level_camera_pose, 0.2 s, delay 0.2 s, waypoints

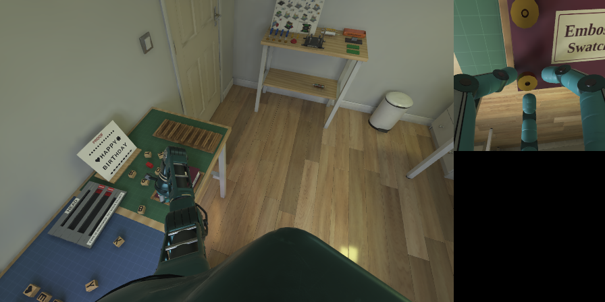R -204 798 394, 10 99 9, 77 -13 63, 35, tips 0 -26 152, 23 13 152, -22 13 153. Base. Head -52 52. Camera 870, 0 78 62, 100 0 0
R449699349510599509577487563035t500500500i500500500m500500500 B500500500 E500500

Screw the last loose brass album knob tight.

R449699349499599513494486599036i501501500 E503499
